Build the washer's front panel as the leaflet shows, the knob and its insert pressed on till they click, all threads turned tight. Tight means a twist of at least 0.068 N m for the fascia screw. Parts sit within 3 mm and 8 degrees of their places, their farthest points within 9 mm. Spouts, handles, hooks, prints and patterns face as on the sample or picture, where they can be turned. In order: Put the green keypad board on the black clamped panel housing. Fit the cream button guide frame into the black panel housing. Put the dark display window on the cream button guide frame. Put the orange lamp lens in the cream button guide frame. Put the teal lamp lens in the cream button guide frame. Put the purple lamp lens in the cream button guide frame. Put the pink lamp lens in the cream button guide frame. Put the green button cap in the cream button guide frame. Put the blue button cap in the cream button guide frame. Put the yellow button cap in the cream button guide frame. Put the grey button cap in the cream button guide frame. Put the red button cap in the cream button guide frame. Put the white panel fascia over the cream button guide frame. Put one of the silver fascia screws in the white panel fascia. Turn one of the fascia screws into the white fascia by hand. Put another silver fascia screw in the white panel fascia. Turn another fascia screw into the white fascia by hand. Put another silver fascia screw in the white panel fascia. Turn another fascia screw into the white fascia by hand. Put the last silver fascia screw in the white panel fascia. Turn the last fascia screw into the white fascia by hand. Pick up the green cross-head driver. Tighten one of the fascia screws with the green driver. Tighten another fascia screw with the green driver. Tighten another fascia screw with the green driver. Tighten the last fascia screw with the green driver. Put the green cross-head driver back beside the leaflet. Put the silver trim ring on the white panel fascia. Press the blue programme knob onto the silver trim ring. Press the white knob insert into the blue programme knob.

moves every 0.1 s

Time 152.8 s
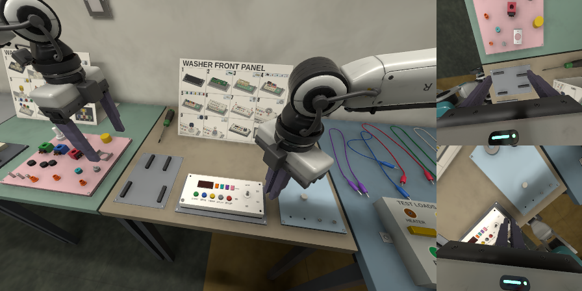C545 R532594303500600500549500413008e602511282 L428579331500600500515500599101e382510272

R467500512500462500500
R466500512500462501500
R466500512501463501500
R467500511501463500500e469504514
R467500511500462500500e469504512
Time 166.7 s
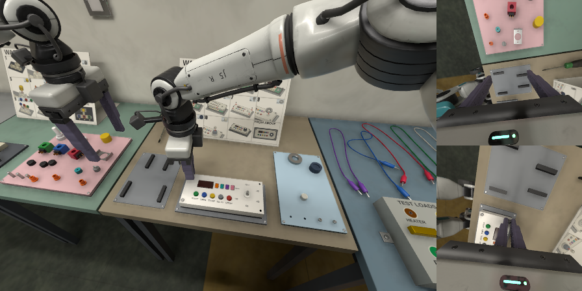C545 R480604324500600500501500600009e541507291 L428579331500600500515500599101e382510272

hold
hold
hold
hold
R500500500500478500500
R500500500500456500500
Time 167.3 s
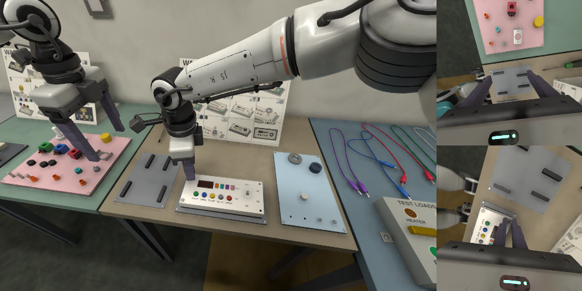C545 R480604324500600500488500599014e542508292 L428579331500600500515500599101e382510272

R500500500500447500500
R500500500500447500500
R500500500500447500500
R500500500500447500500
R499500500500447500500
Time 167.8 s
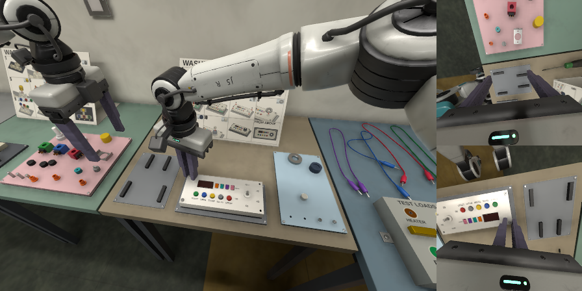C545 R480604324500600500406500535014e546513295 L428579331500600500515500599101e382510272

R500500501500447500500
R500500501500447500500
R500500500500447500500
R500500499500447500500e502505502
R500500499500447500500
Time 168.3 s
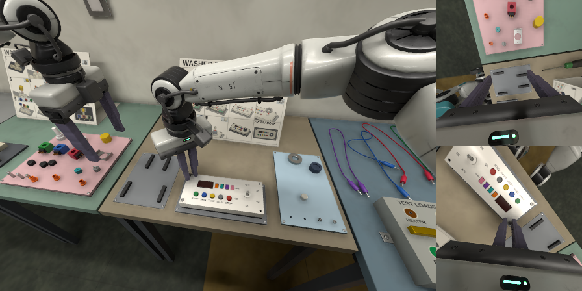C545 R480604324500600500414500448014e548518297 L428579331500600500515500599101e382510272

R500500500500447500500
R500500501500447500500
R500500501500447500500
R499500500500447500500
R500500499500447500500
